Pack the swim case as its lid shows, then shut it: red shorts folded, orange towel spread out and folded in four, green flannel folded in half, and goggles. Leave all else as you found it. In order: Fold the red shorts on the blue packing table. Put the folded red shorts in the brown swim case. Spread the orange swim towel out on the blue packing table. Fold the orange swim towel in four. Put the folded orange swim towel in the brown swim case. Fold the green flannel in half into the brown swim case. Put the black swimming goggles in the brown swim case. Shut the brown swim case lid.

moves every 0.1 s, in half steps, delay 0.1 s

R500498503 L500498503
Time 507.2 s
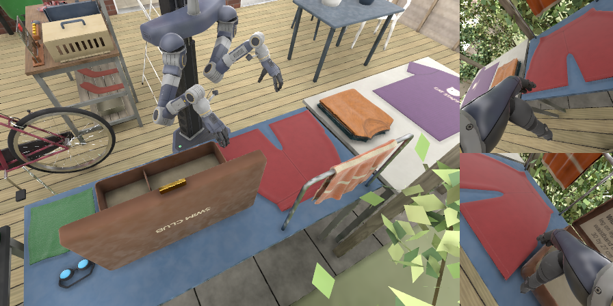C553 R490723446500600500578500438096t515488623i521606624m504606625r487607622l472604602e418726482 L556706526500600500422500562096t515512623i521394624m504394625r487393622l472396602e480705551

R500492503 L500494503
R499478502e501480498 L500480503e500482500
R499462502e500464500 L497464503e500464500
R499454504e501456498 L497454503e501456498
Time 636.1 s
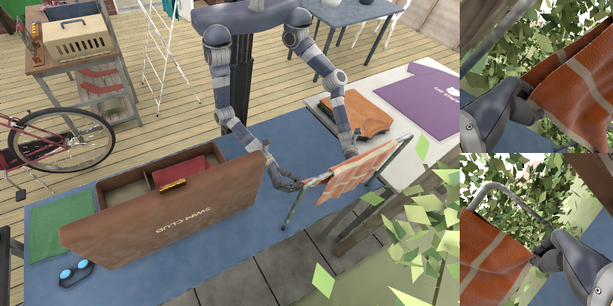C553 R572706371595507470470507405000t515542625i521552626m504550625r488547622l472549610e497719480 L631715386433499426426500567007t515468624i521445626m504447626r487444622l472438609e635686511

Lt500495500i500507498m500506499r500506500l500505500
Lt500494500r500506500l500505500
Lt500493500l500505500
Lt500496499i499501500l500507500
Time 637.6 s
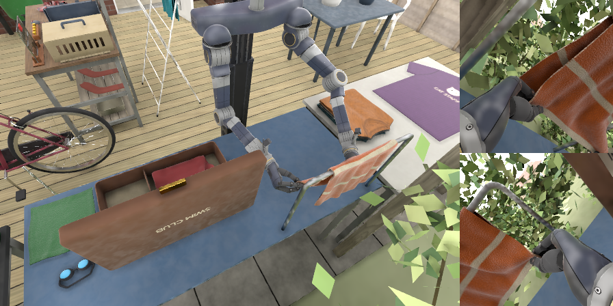C553 R572706371595507470470507405000t515542625i521552626m504550625r488547622l472549610e497719480 L631715386433499426426500567000t515463625i522451625m504454625r487453622l472451609e635686511

R503500505501496498500 L499492520503494500500
R508504509501492498500 L498482537507486501500
R510504513503488500500 L496478546509484502500
R507504513503488500500 L492478545509484502500
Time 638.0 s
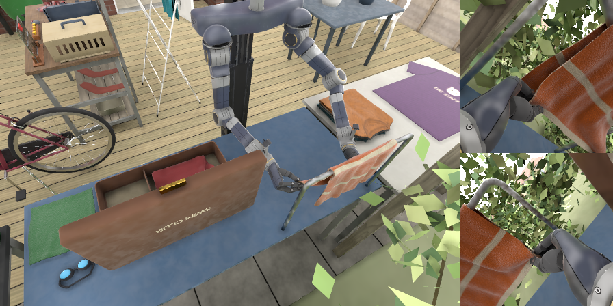C553 R574707373597507476475508403000t515542625i521552626m504550625r488547622l472549610e495719478 L631712392439502421421496561000t515462625i522451625m504454625r487453622l472451609e638692523

R504504514503490500500 L489480542507484503500
R503504513503490500500 L486482543507484503500
R501502514504488501500 L486486543509484502500
R500498516504488501500 L488492544509486502500
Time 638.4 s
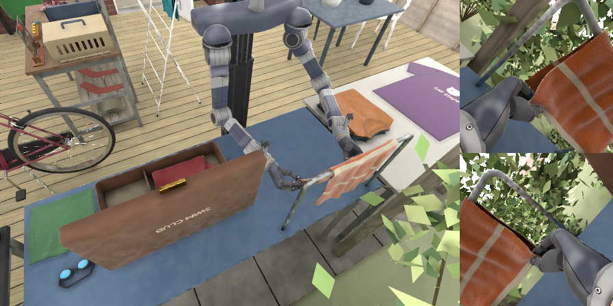C553 R575708376598507484483511402000t515542625i521552626m504550625r488547622l472549610e492719477 L629709401450507414414490550000t515462625i522451625m504454625r487453622l472451609e623710536

R498496522507492503500 L489496545512492504500
R496498527512498507500 L486496546514496509500
R492498532516500508500 L485496547514498509500
R487498538516500508500 L482498547515500507500
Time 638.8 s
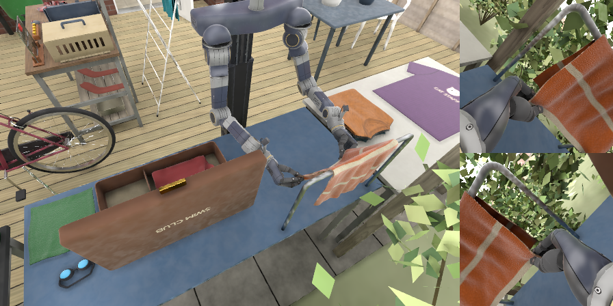C553 R574708381598513488486519403000t515542624i521552626m504550625r488547622l472549610e492720480 L626708411453513413412481544000t515462625i522450625m504454625r487453622l472451609e612717542

R482498545516500508500 L481498546516502508500
R478498549516500508500 L479498548515502510500
R476496552515500507500 L478498549516500508500
R475496559515498507500 L478496549516500508500
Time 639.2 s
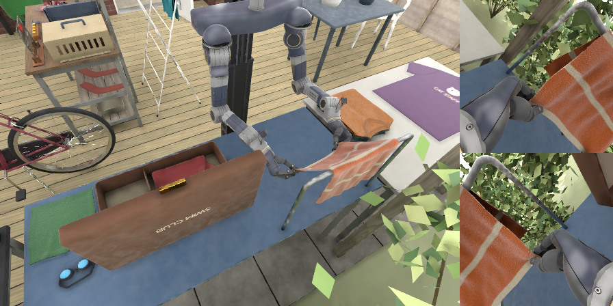C553 R570708392597520489484530406000t515542624i521552626m504550625r488547622l472549610e491722487 L622708422452521415414470541000t515462625i522450625m504454625r487453622l472451609e605720548

R472498563516498508500 L475496549515502507500
R472498560514500509500 L477498548515502507500
R483498537509500505500 L484498529
R494498513 L495498509
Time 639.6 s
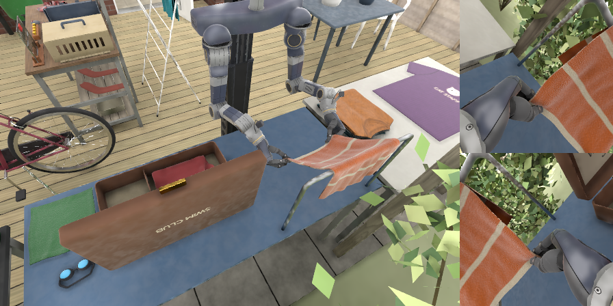C553 R564708404596526492482538409000t515542624i521552626m504550625r488547622l472549610e489723494 L617708431451527417416462538000t515462625i522451625m504454625r487453622l472451609e599722550

R499500502500498500500
R500500500 L500500500
hold
B499500500
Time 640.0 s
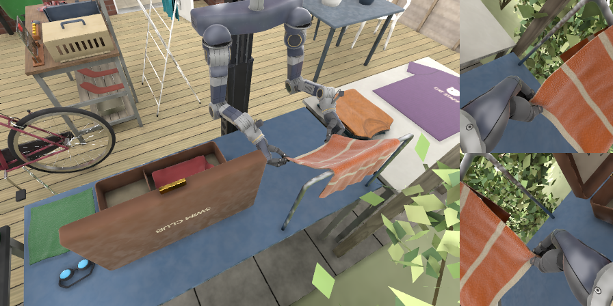C553 R564708404596526492482538409000t515542624i521552626m504550625r488547622l472549610e489723494 L618708431450527418416462538000t515462625i522451625m504454625r487453622l472451609e599722551

B492500500
B480500500
L497496507500500500500 B466499500
B454499500
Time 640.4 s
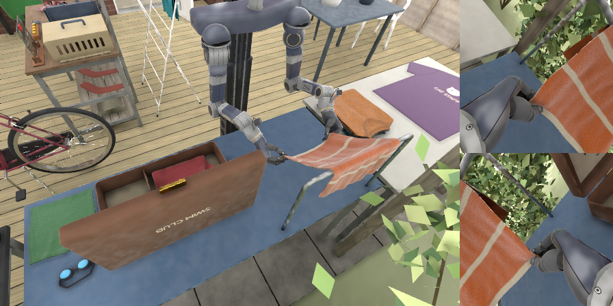C553 R561709410596527493482539409000t515542624i521552626m504550625r488547622l472549610e485723502 L614709438450527418416462538000t515462625i522451625m504454625r487453622l472451609e595722558

B446499499
B442499499
B443499500
B447499500
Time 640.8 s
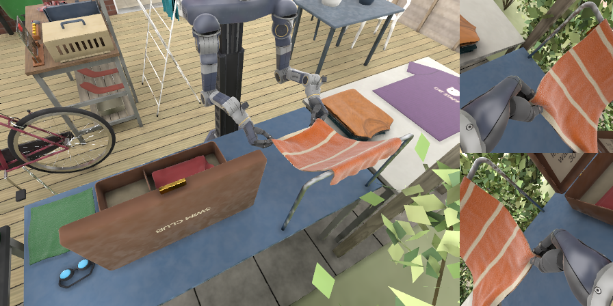C553 R548708434596526492482538409000t515542624i521552626m504550625r488547622l472549610e474723524 L602708461450527418416462539000t515462625i522451625m504454625r487453622l472451609e584722580

B454499500
B464500500
B477500500
B490500500
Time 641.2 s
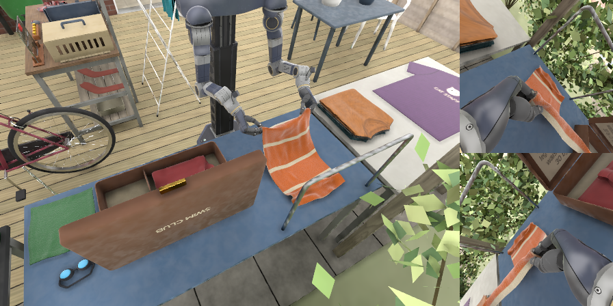C553 R541708449596526492482538409000t515542624i521552626m504550625r488547622l472549610e466723538 L594708476450527418416462539000t515462625i522451625m504454625r487453622l472451609e577722595

hold
hold
hold
hold
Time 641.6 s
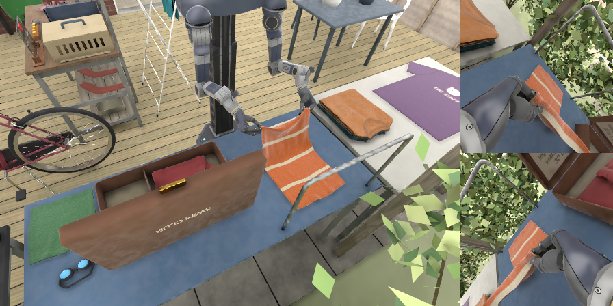C553 R541709447596527492482538409000t515542624i521552626m504550625r488547622l472549610e466723539 L595709475450527418416462538000t515462625i522451625m504454625r487453622l472451609e576722595

hold
R497498503 L497498503
hold
hold
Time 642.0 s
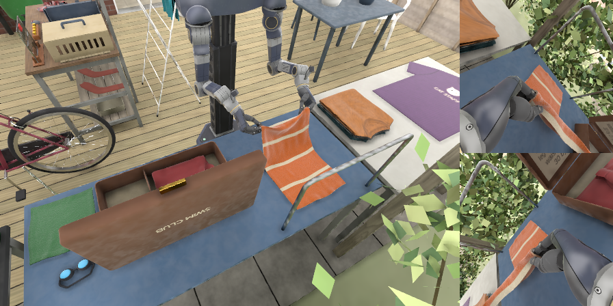C553 R541708448596526492482538409000t515542624i521552626m504550625r488547622l472549610e466723539 L594708476450527418416462538000t515462625i522451625m504454625r487453622l472451609e576722595

hold
hold
hold
hold
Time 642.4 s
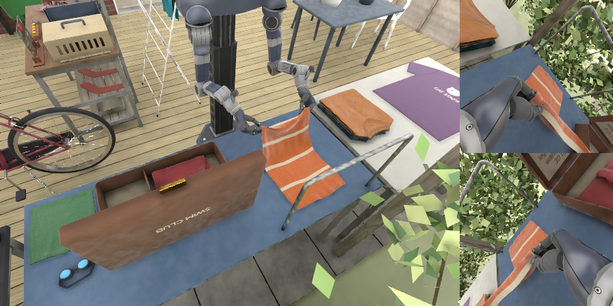C553 R541708448596526492482538409000t515542624i521552626m504550625r488547622l472549610e466723539 L594708476450527418416462538000t515462625i522451625m504454625r487453622l472451609e576722595

hold
R493508515507500503500 L493508515507500503500
R486516527515500507500 L487516528515500507500
R482518532518500510500 L484518533518500510500
R485518531518500510500 L483520530518500510500
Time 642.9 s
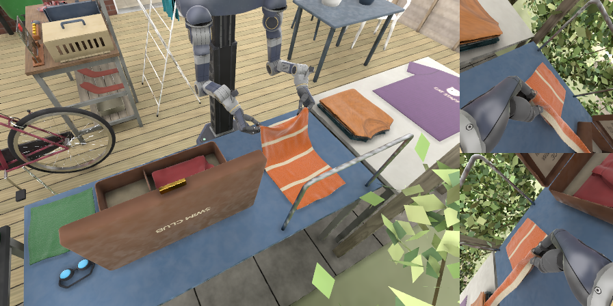C553 R539711452595530494481544412000t515542624i521552626m504550625r488547622l472549610e466723541 L592711480449531420417456535000t515462625i522451625m504454625r487453622l472451609e573722596

R486522530518500510500 L484520529516500508500
R486522530518498510500 L486522530516500508500
R486522527518498510500 L486522530518500510500t507457475
R486524527518500510500 L486524527518500510500
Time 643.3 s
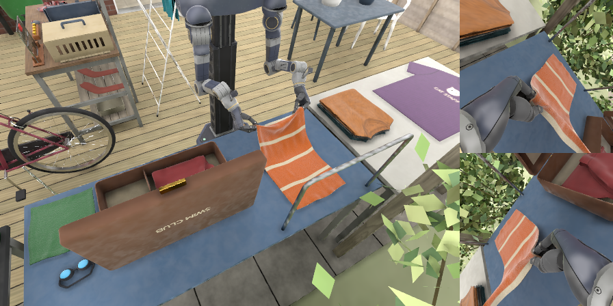C553 R536716459593538499477554419000t515542624i521552626m504550625r488547622l472549610e465723542 L589716486447538424421446529000t514462624i522451625m504454625r487453622l472451609e570723597

R486524527518500510500 L487524526518500510500
R486524527516498508500 L486524527518500510500
R487526526516500508500 L486526527518500510500
R488528524518500510500 L487528526516500508500
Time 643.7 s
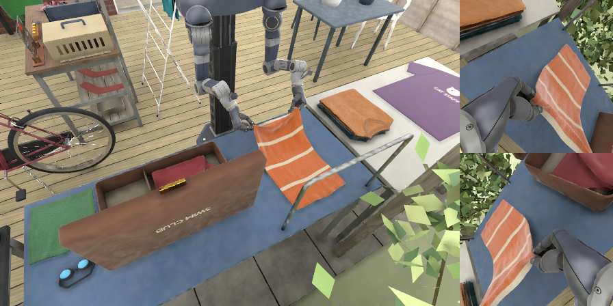C553 R533722464590544505473563427000t515542624i521552626m504550625r488547622l472549610e465723544 L586722492444544430425437520000t514461624i522451625m504454625r487453622l472451609e568723597

R488528524518498510500 L488528524518500507500
R488530524518500510500 L488530524519500508500
R488530524518500510500 L488530521518500510500
R490530522516500508500 L488530521518502510500
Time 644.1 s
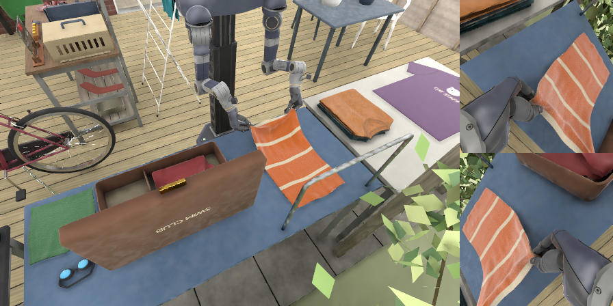C553 R530729470586549511468571437000t515542624i521552626m504550625r488547622l472549610e465723544 L583729497441549436430430511000t514461624i522451625m504454625r487453622l472451609e567723597

R488532521516500508500 L488532524518502510500
R488534521518498510500 L490534522516500508500
R488534521518500510500 L489534520516500508500
R490532518515500510500 L489534520516500508500
